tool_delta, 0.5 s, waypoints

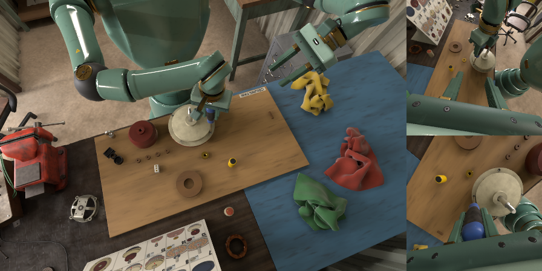R 26 585 314, 2 100 -2, -96 2 27, 29. L 207 442 359, -67 70 -23, -33 0 95, 45. Base. Camera 801, 0 93 38, 100 0 0

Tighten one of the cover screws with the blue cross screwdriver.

R498500505498500623490 L500499500
